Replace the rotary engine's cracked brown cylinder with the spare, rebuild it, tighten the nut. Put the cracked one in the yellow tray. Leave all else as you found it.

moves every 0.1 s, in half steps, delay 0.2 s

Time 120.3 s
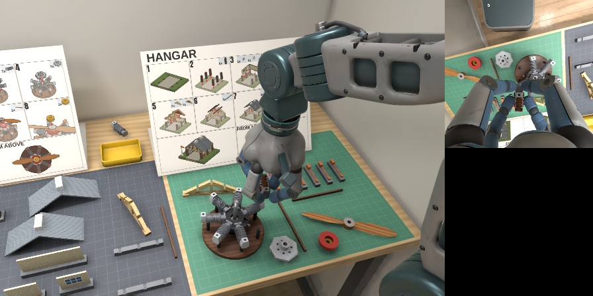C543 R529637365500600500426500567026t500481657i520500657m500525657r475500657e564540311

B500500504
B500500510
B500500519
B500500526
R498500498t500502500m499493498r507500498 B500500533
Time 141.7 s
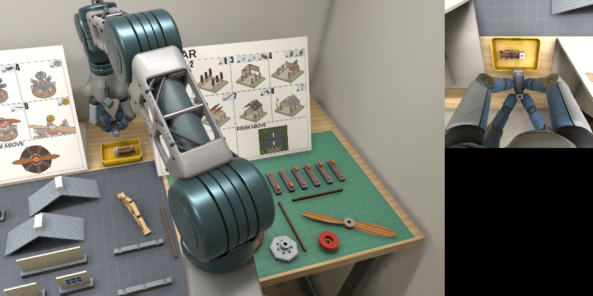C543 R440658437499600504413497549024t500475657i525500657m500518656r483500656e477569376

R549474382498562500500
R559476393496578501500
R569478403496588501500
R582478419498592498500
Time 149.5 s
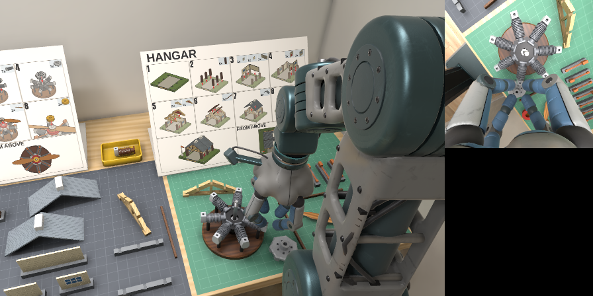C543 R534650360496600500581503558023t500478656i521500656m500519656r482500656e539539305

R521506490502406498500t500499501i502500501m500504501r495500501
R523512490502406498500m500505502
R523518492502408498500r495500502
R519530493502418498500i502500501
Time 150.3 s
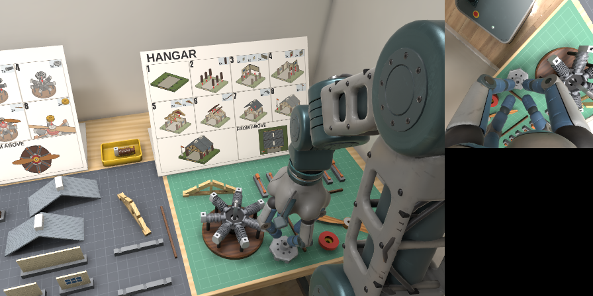C543 R542658357500600500470500595027t500477657i523500657m500522657r477500658e546540307

R500508500500498500500
R500500500
hold
hold
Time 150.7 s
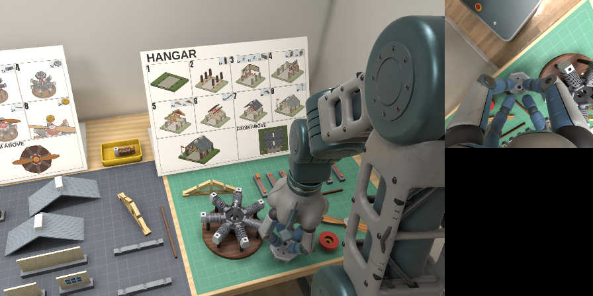C543 R543662356500600500464500593027t500477657i523500657m500522657r477500658e546541311

R498510500
R498520500
R500524500
R500520500t500505500i495500500m500495500r506500500
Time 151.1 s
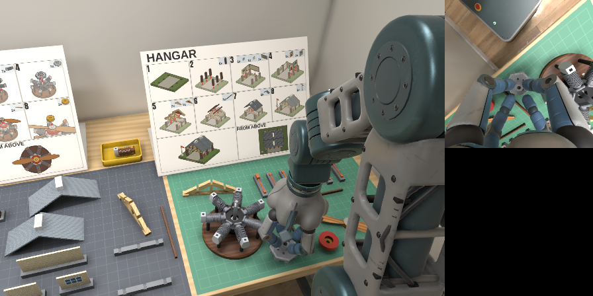C543 R543664356500600500464500593027t500477657i523500657m500522657r477500658e546541312

R500514500
R500508500t500505500i495500500m500495500r506500500
Rt500505500i495500500m500495500r506500500
Rt500505500i495500500m500495500r506500500
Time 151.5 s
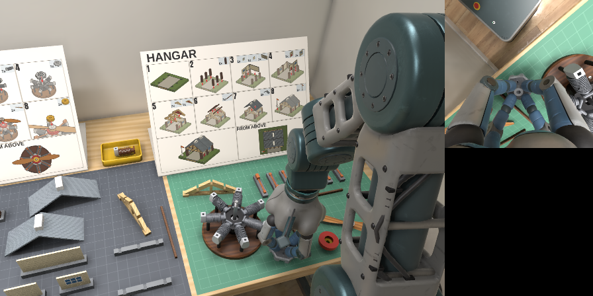C543 R542668356500600500464500593019t500481658i519500657m500518658r481500658e546543316

Rt500501500i499500500m500499500r502500500
Rt500503498i495500497m500495497r506500497
Rt500505497i492500495m500491495r509500495
Rt500505497
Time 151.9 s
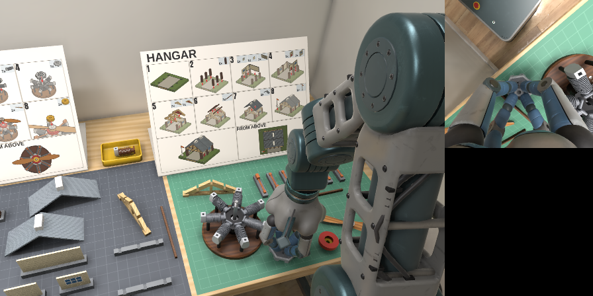C543 R543668356500600500464500593015t500483658i517500658m500517658r484500659e546543316

Rm500493496
R500494500r507500496
R500484500
R500468500i493500497e509492468
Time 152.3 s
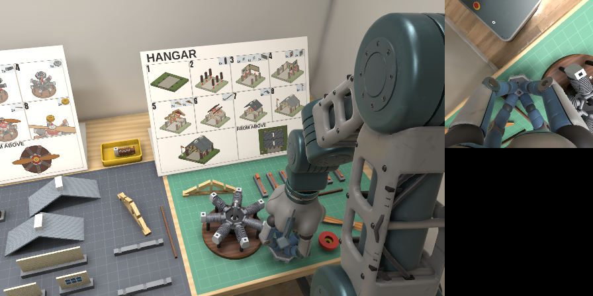C543 R543668356500600500464500593013t500484657i516500657m500516657r485500658e546543316

R500452500e510488454
R496432503500502500500e507486444
R491416506500504500500
R470412513500512500500
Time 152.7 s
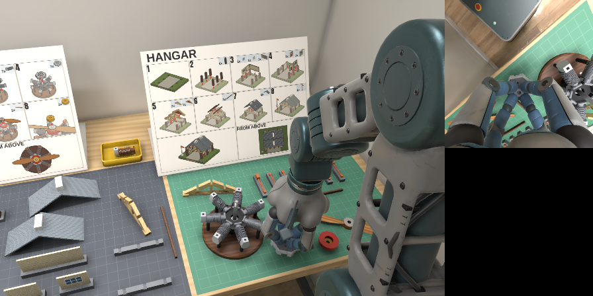C543 R543660356500600500464500593013t500484657i516500657m500516657r485500657e547541310

R441420524498524500500
R419434536498534498500
R409452540498538498500
R417472534500536500500
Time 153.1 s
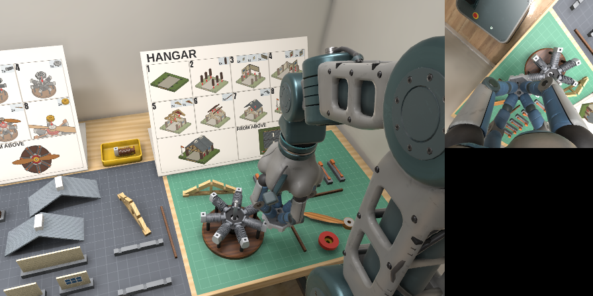C543 R534642360500600500476500597013t500484657i516500657m500516657r485500657e545539299

R430492530500530500500
R453506520500520500500
R477516510
R494516503
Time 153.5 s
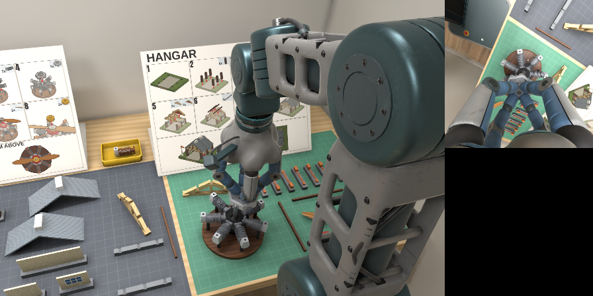C543 R518637367501600499500501600013t500484657i516500657m500516657r485500657e537539305

hold
hold
hold
R500500500
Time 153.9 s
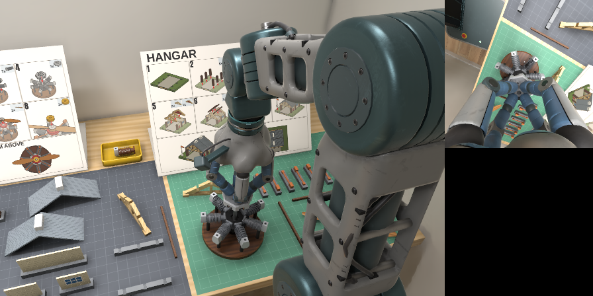C543 R516640368501600500502500600013t500484657i516500657m500516657r485500657e535540308

R498504500500502500500
R498508498
R500510498
R500510500
R500510502
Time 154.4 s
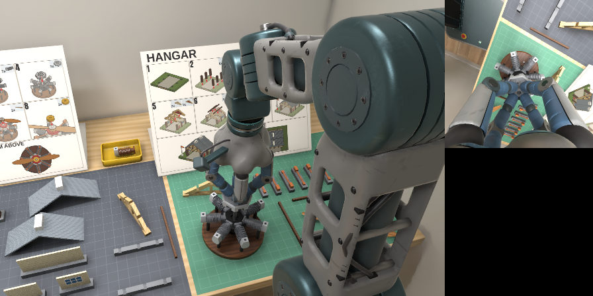C543 R516641368501600500503500600013t500484657i516500657m500516657r485500657e534540308

R500510500
R500510500
R500512500
R500512500
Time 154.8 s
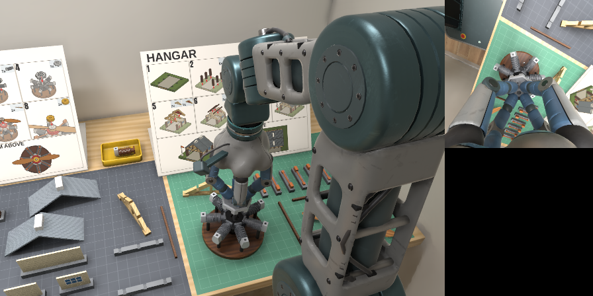C543 R516643368501600500503500600013t500484657i516500657m500516657r485500657e534540309

R500510500
hold
hold
hold
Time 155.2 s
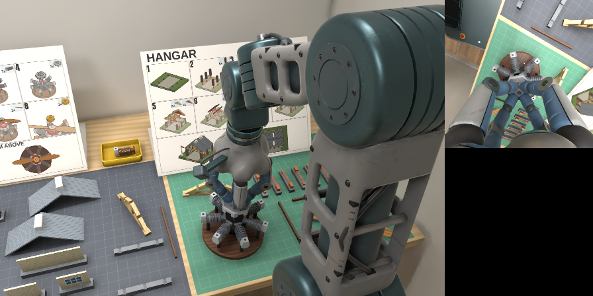C543 R516645368501600500503500600013t500484657i516500657m500516657r485500657e534540310

hold
R502502500
hold
R504502499
hold
R500502500
R498500500
hold
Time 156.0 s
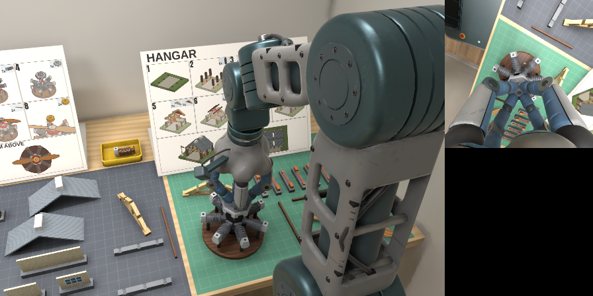C543 R516645368501600500503500600013t500484657i516500657m500516657r485500657e534540310

hold
R498506500
R498514500
R500520500500502498500m501494497r508500496
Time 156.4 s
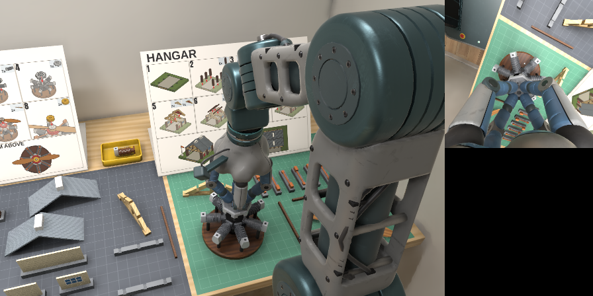C543 R516645368501600500503500600013t500484657i516500657m500516657r485500657e534540310

R500520500
R500522500
R500522500
R500518500
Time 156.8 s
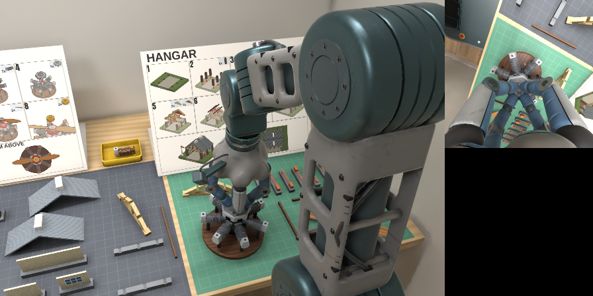C543 R516649368502600499504500600013t500484657i516500657m500516657r485500657e533541313

R500514500
R500510500
R500508500
R500506500
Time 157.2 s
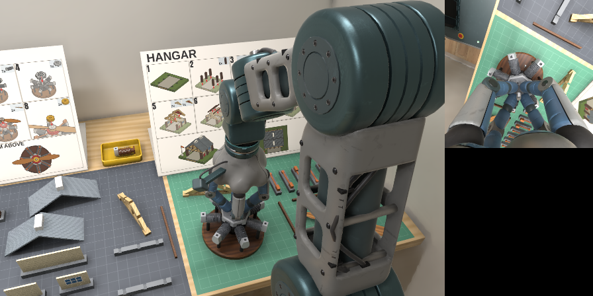C543 R516653368502600499504500600013t500484657i516500657m500516657r485500657e532541315

R500506500
Ri492500496m501493497
Rm501493497
Rm501493497
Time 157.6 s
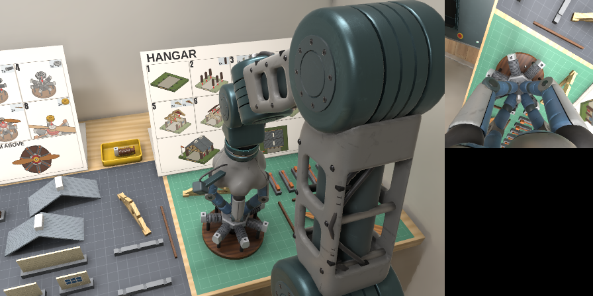C543 R516655368502600500504500600013t500484657i516500657m500516657r485500657e531542316

Rm501493497
Rm501494497
Rt500502499i496500498m501497498r504500498
Rt500499500i499500500m500499500r501500500
R500498500t500498500i502500500m500502500r498500500
Rt500496500i504500500m500504500r496500500
R500494502t500495500i506500500m500506500r493500500
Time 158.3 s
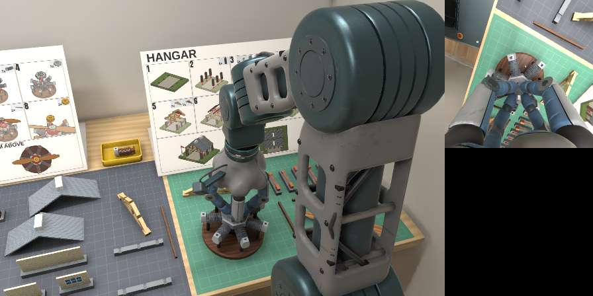C543 R516655368502600500504500600015t500483657i517500657m500516657r484500658e531542316

R500484500r494500500
R500466500t500499500i501500500m500501500r499500500
R500448502500498500500t500501500
R519446517500490500500m500499500
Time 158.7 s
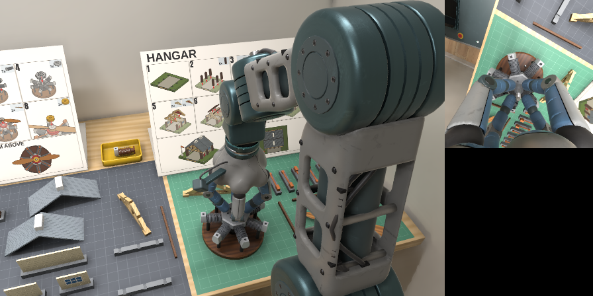C543 R516652368502600500504500600025t500478657i522500657m500522657r478500658e532541315

R551460538500476500500
R577480560498464500500
R591498570498458500500
R594514575500456500500
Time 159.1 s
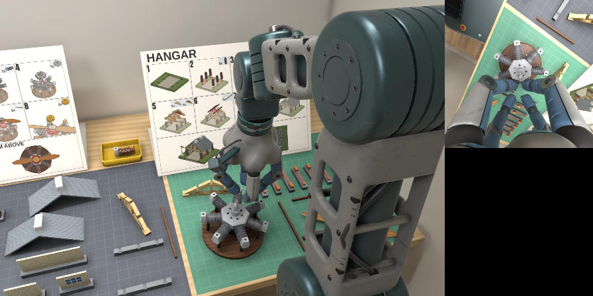C543 R523642373501600500492500600023t500479657i521500657m500521657r479500658e535540312

R594522575502456500500
R596528575502456500500
R594532573502456500500
R594536573502456500500
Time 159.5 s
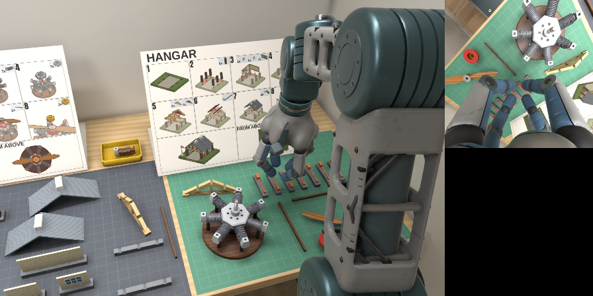C543 R543645389501600500460501592023t500479657i521500657m500521657r479500658e542545324

R592538574502456500500
R591540572502458500500
R589540570502458500500
R584540565502462500500
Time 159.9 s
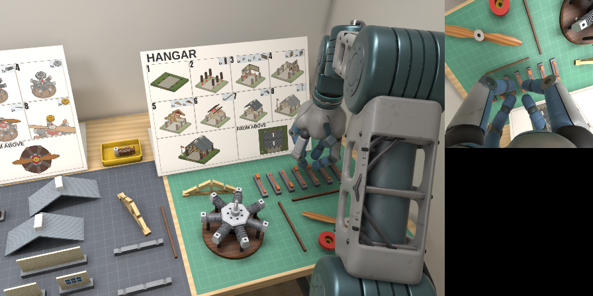C543 R563653405500600499433501574023t500479657i521500657m500521657r479500658e552556338

R571538559502468500500
R552536546502474500500
R533532529502482498500
R517524515502490498500
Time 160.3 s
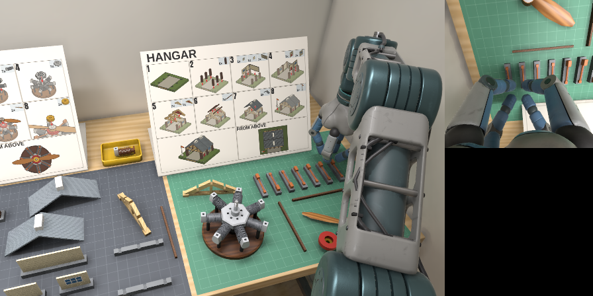C543 R579661417499600499416500554023t500479657i521500657m500521657r479500658e561573350

hold
R501502504
hold
hold
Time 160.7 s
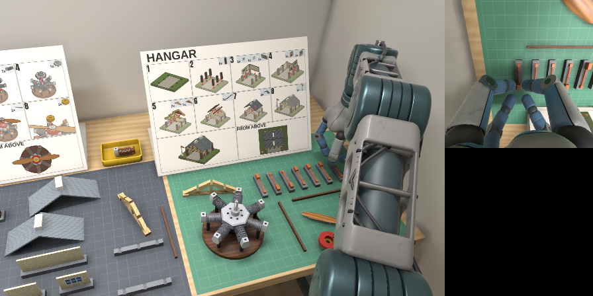C543 R583665420500600499412500548023t500479657i521500657m500521657r479500658e563582354

R498510500
R500518500
R500522500
R500518500t500504500i496500500m500495500r505500500
R500512500
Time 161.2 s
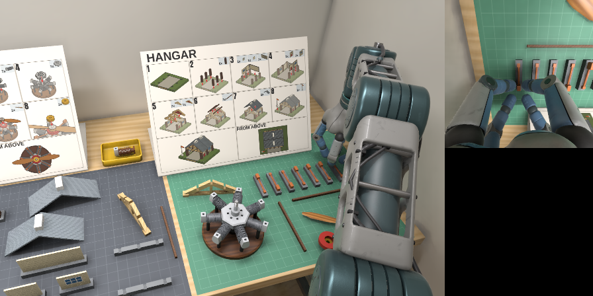C543 R583667420500600499413500548023t500479657i521500657m500521657r479500658e563582354

R500508500t500504500i496500500m500495500r505500500
Rt500505500i496500500m500495500r505500500
Ri496500500m500495500r505500500
Rt500501499i499500499m500499499r502500499
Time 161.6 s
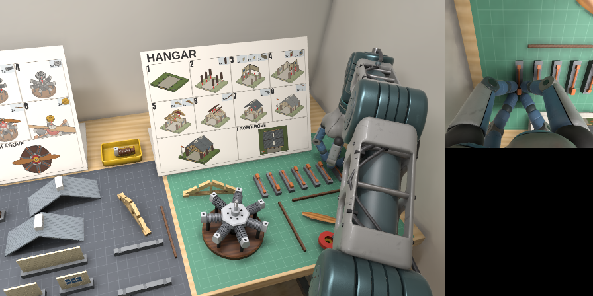C543 R583670420500600500413500549015t500483657i518500657m500517657r484500658e563584355

Rt500502498i496500498m500495497r505500497
hold
Ri496500498
Rm500496498
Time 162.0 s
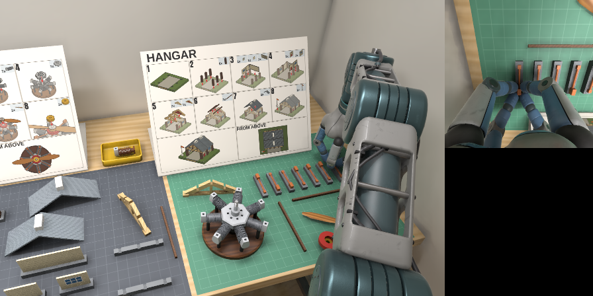C543 R583670420500600500413500549012t500484657i517500657m500515657r486500658e563584355

R500496500
R500488500
R498476498500498500500
R493464493500494500500
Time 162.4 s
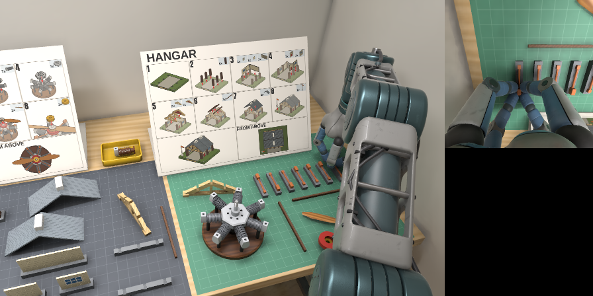C543 R583669420500600500413500549012t500484657i516500657m500515657r486500658e563584354

R477456482500482500500e497456472
R457454463500464500500e491434459
R438454444500446500500
R419454430500432502500
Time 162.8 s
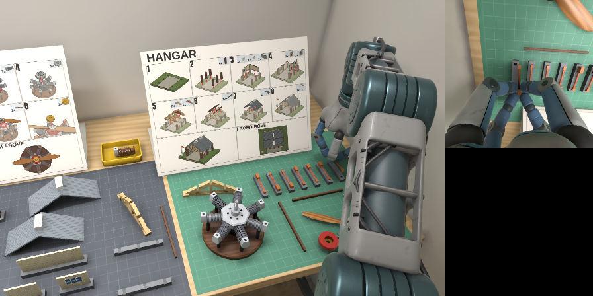C543 R580662418500600500408500540012t500484657i516500657m500515657r486500658e562578352

R408454424498424502500
R407456420498422500500
R405462419498420500500
R405464417498420500500
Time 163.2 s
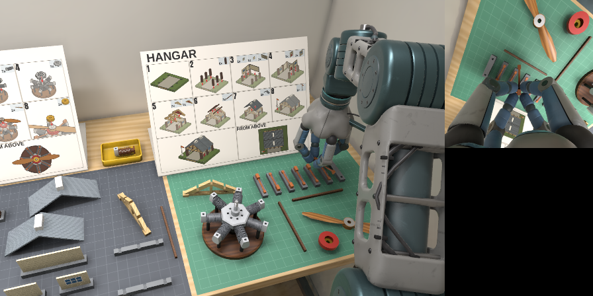C543 R563652403500600501400500491012t500484657i516500657m500515657r486500658e557560338

R405466417498420500500
R405468417496420501500
R402470415496418501500
R401472415498418500500
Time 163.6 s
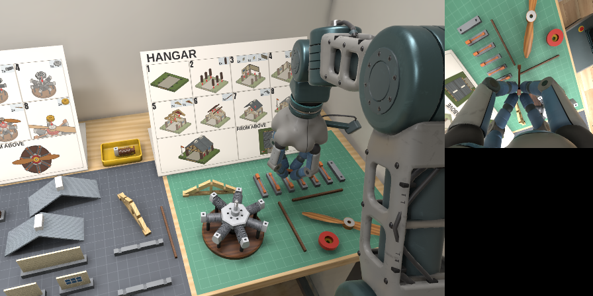C543 R543645385500600501422501437012t500484657i516500657m500515657r486500658e550548322

R401476415498418500500
R398480414498418500500
R403494417498420500500
R409512420498424500500
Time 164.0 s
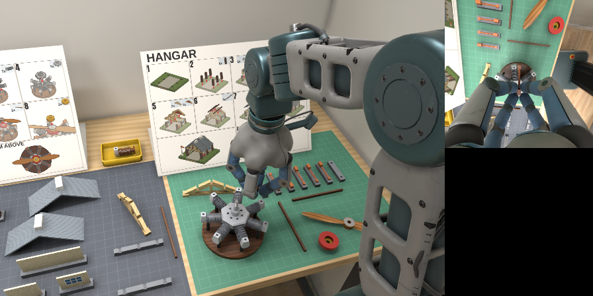C543 R522639367501600501472501404012t500484657i516500657m500515657r486500658e546542308

R431534443496444501500
R465556473498472500500
R496562499
R508548511
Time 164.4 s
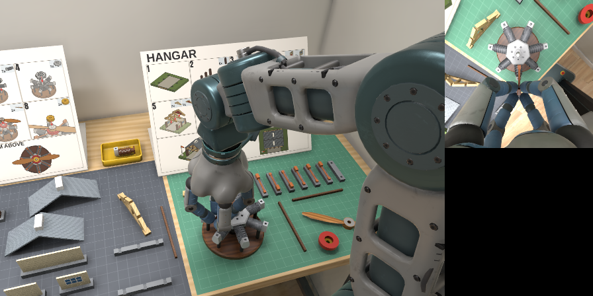C543 R506643353501600500518500402012t500484657i516500657m500515657r486500658e542540302

R508528511
hold
hold
hold
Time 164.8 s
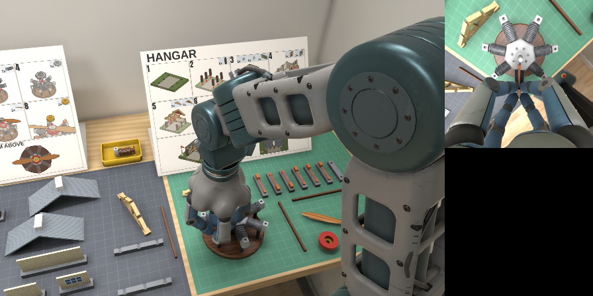C543 R507652354501600500519500402012t500484657i516500657m500515657r486500658e538542308

R500500502
hold
R502504500
R502508500
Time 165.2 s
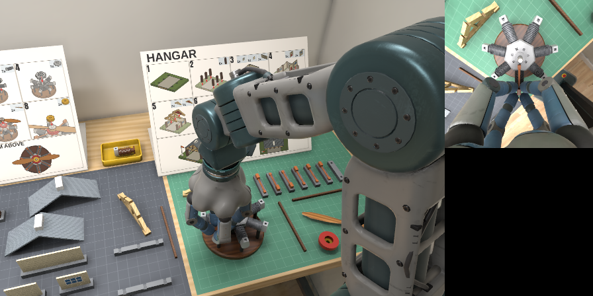C543 R507652354501600500519500402012t500484657i516500657m500515657r486500658e538542308

R500508500
R500506500
R500506500
R500508500
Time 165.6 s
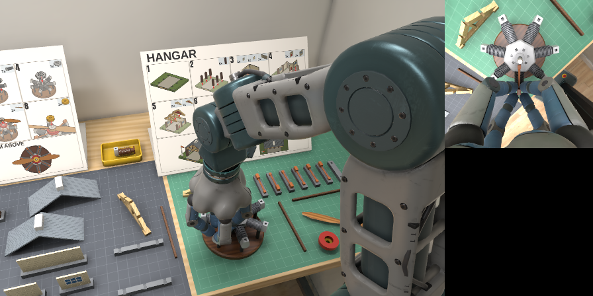C543 R507654354500600500519500402012t500484657i516500657m500515657r486500658e538542308

R500508500
hold
R502502500
hold
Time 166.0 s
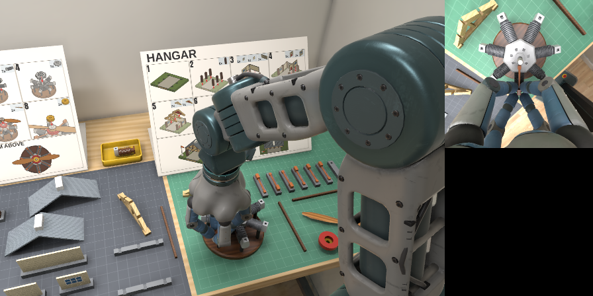C543 R507655354501600500519500402012t500485657i516500657m500515657r486500658e537543309

hold
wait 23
Rt500501500i498500499m500497499r503500499
R500500502t500499500i501500500m500499500r501500500
R500498502t500498500i502500500m500502500r498500500
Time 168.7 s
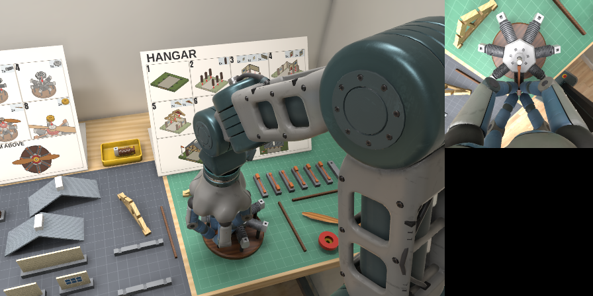C543 R507655354501600500519500402012t500485657i516500657m500515657r486500658e538543309

R500496500t500496500i504500500m500504500r496500500
R500488500
R500474500500502500500i502500500m500503500r496500500
R505454505500506500500t500499500
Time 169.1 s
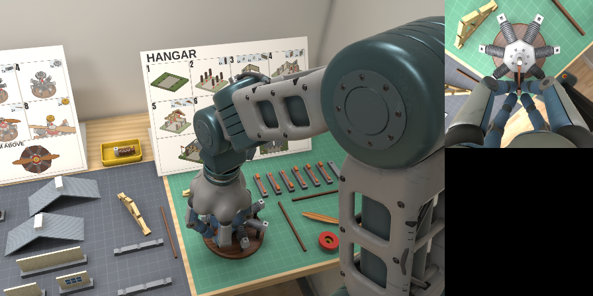C543 R507654354501600500519500402018t500482657i519500657m500518658r483500658e538542309

R517440517500516500500t500499500
R541440540498540500500m500501500
R565450562498564500500i501500501e528506507
R584474579500580500500
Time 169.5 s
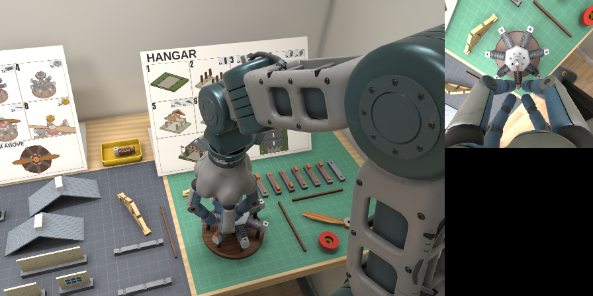C543 R510644357500600500510500400022t500480657i520500657m500520658r480500658e541541305

R594496586500588500500
R594512590500592500500
R594522590500592498500
R594530588502590498500
